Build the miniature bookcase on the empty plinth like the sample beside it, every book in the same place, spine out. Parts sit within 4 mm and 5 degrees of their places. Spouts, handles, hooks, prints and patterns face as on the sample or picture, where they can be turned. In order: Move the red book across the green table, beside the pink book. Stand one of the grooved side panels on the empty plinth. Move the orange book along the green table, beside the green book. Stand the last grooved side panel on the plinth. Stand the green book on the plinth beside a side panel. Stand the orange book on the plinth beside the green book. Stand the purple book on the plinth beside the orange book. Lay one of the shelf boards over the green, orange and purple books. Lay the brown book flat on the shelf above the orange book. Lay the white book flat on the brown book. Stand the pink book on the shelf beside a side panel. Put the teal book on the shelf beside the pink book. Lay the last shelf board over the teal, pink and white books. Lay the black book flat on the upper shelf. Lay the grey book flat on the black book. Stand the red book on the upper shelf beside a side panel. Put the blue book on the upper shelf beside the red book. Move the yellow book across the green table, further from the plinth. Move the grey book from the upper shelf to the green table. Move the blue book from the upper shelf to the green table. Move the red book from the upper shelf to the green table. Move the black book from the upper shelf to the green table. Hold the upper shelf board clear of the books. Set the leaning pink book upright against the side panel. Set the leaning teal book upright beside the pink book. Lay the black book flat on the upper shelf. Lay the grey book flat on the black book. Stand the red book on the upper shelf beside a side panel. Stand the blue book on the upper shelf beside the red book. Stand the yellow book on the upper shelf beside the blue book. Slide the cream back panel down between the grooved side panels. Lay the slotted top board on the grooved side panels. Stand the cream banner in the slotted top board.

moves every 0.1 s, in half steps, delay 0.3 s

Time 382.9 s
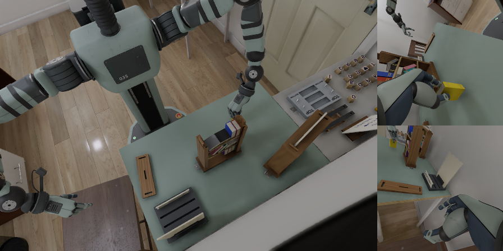C563 R390687275514595527589499455038t513505605i513574605m505537562r492534556e323631326 L534707365516597479580500560003t513470604i514447605m505462553r492464547e535598410

hold
L499502502
L502504501499500502500
L502508501
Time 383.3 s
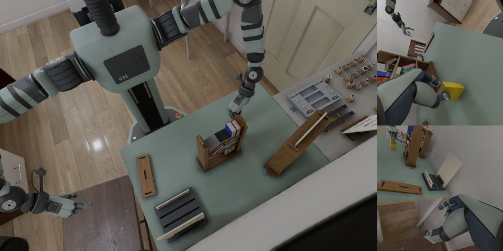C563 R390687275514595527589499455038t513505605i513574605m505537562r492534556e323631326 L535708364516596479580500560003t513471604i513447605m505462553r492464547e535598410

L502508501498498504500
L502508501
L502506501499500502500
hold
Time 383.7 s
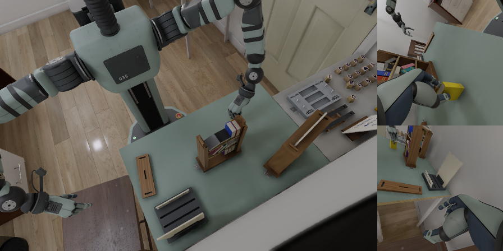C563 R390687275514595527589499455038t513505605i513574605m505537562r492534556e323631326 L535709364515597479580501560003t513471604i513447605m505462553r492464547e536599410

hold
Lt501492497i501509497
Lt500497499i500503499
Lt500501500i500499500
hold
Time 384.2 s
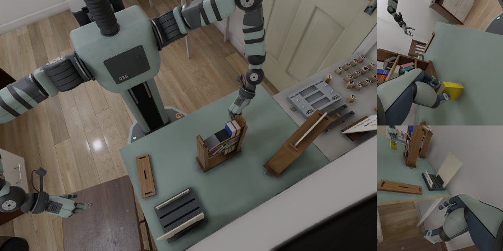C563 R390687275514595527589499455038t513505605i513574605m505537562r492534556e323631326 L535710364514597478580502561003t513471604i513447605m505462553r492464547e537601410

Lt500501500i500499500
Lt500501500
Lt500503500i500497500
Lt500508500i500494500m500501503r500501502
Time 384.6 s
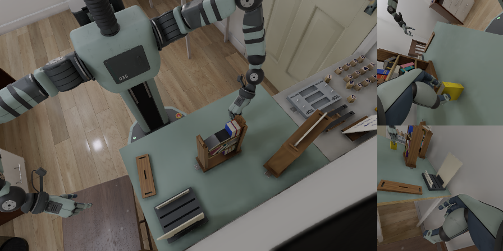C563 R390687275514595527589499455038t513505605i513574605m505537562r492534556e323631326 L535710364514597478580502561006t513472604i513445605m505462553r492464547e537601410

Lm500500505r500502505
Li500497500m500500505r500502506
Lm500500505r500501505
Li500501500m500500504r500500504
L499498502m500501504
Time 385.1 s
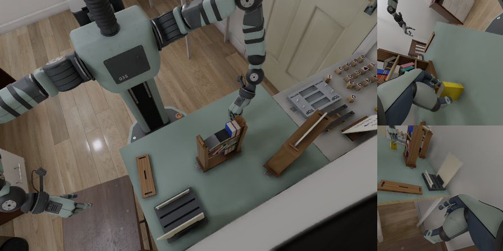C563 R390687275514595527589499455038t513505605i513574605m505537562r492534556e323631326 L535710364514597478580502561014t513478604i513440605m505463555r492465549e537601410

L499486502
L501474503502498501500r500500501
L507460499505488507500
L515450497509474516500
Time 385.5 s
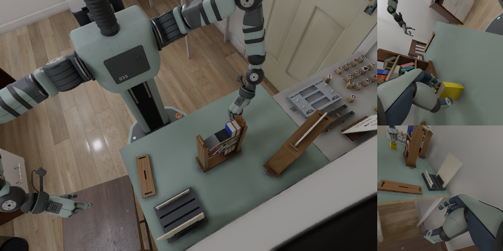C563 R390687275514595527589499455038t513505605i513574605m505537562r492534556e323631326 L535710364514597478579502561016t513480604i513440605m506463561r492466555e537601410

L527446492516460526500
L533446488521450534500
L536452487522446535500e502498535
L536458487522446535500e506504532
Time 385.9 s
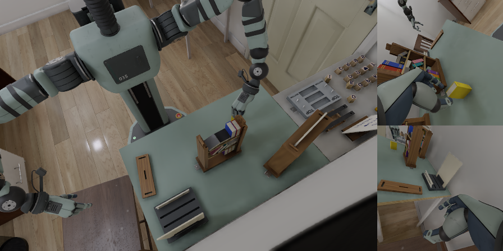C563 R390687275514595527589499455038t513505605i513574605m505537562r492534556e323631326 L537702363510598483573504568016t513480604i513440605m506464562r492466555e534596413

L534466491521450534500e507508522
L529474493516456529500
L521482495512468520500
L513490498508480511500
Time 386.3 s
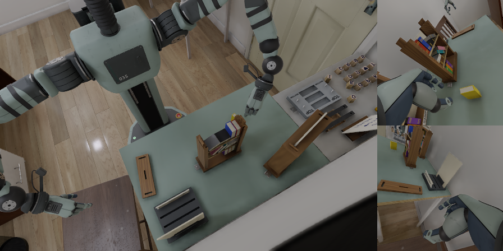C563 R390687275514595527589499455038t513505605i513574605m505537562r492534556e323631326 L544691361484599500535505594016t513480604i513440605m506464562r492466555e534594421

L505494498503492506500
L500498500501498503500
hold
hold
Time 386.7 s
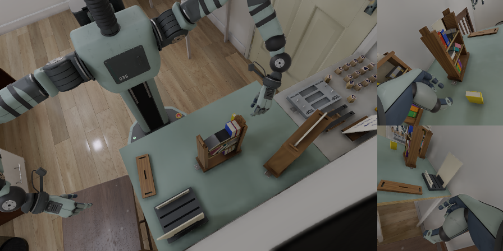C563 R390687275514595527589499455038t513505605i513574605m505537562r492534556e323631326 L548688359470595504514501599016t513480604i513440605m506464562r492466555e535596423

R499498502 L498498504
R499488502e501490498 L498490504e501492498
R499474502e501474498 L499474502e501476498
R501460503e501460498 L499460502e501462498
R501450503e502454496 L499450502e498454499
